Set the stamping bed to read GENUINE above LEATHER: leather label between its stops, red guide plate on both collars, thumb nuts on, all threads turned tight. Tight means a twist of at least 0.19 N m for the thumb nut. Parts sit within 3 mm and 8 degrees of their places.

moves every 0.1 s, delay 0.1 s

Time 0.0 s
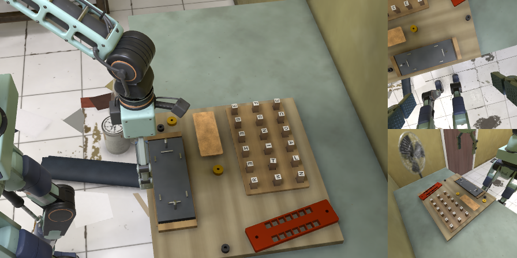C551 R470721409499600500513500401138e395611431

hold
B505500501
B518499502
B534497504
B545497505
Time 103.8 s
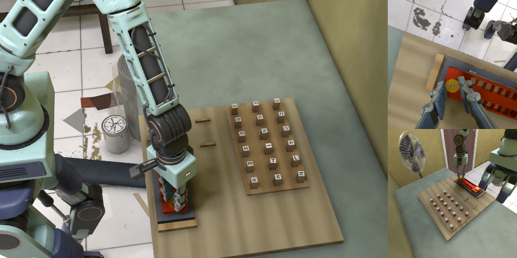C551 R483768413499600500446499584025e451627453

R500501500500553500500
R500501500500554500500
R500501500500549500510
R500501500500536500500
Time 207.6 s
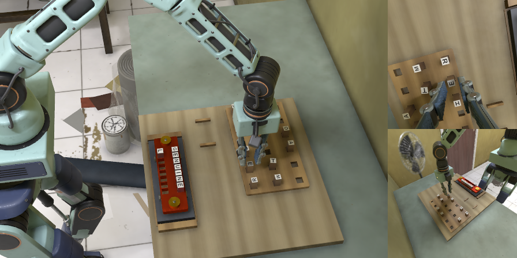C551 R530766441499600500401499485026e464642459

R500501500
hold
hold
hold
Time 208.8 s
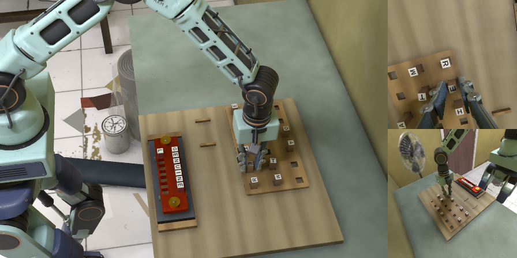C551 R530773441500600500401500485026e466646459

hold
R500500500500500500474
hold
hold
hold
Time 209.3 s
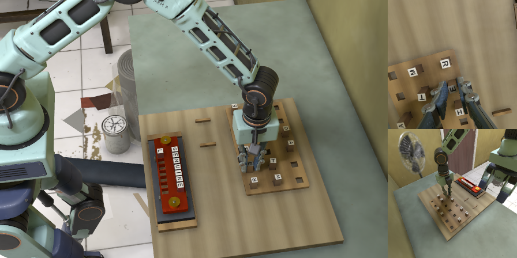C551 R530773441500600500401500485014e466646459

hold
hold
hold
hold
R500497500
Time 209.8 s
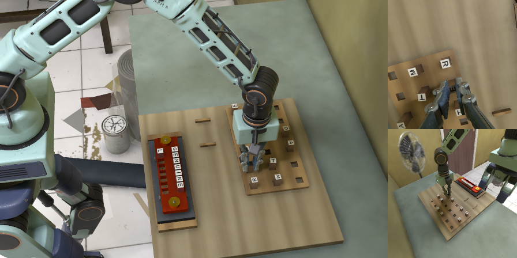C551 R530773441500600500401500485014e466646459

R500492500
R500483500
R500475500e491489505
R498470500e488487505
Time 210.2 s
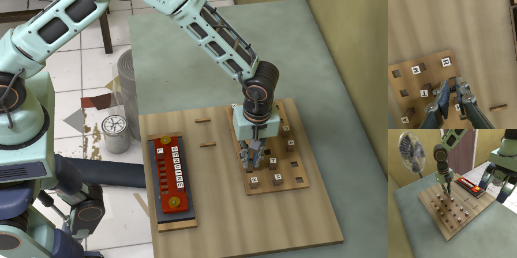C551 R530766441500600500401500485014e463642460

R495470501e486484502
R485479501e484482501
R473488501e481480501
R460495501e475477500
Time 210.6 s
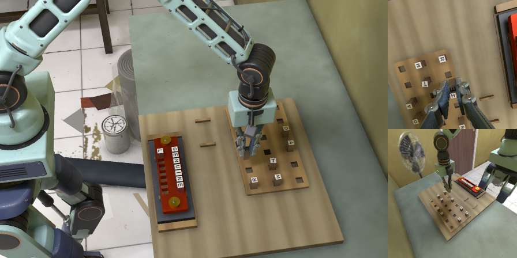C551 R524756441500600500401500485014e456634461

R451498502e471475499
R447499503
R445500503500501501500
R445500502
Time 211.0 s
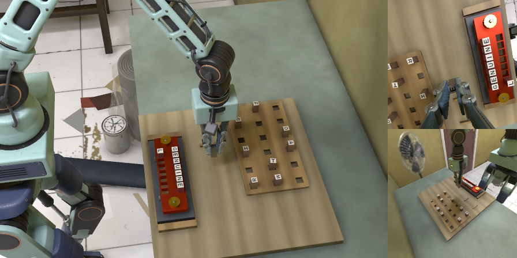C551 R504756442501600500401501485014e445625460

R447500501
R450502502500500500500
R456503502
R468504501
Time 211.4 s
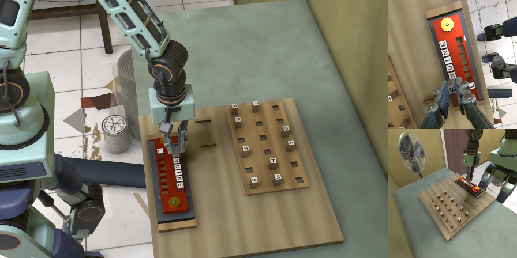C551 R479756443502600500401502486014e428615456

R482504501
R493503501
R498501500
hold
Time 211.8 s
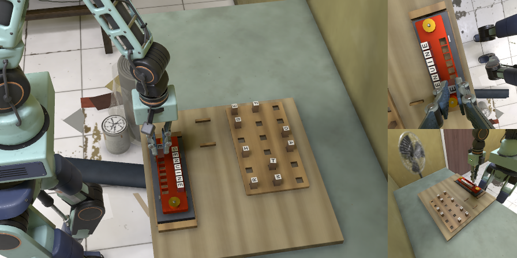C551 R474757443501600500401501486014e426614455

hold
R501505500
R500510500500500501500
R500512500
R500512500
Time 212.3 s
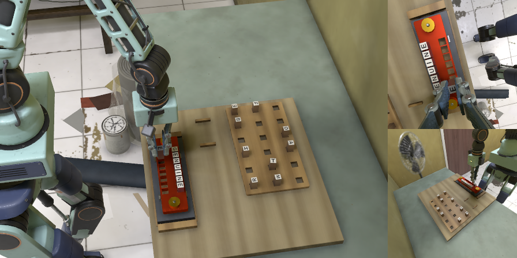C551 R474760443500600500401500486014e429615456

R500511500
R500509500
R500509500
R500509500
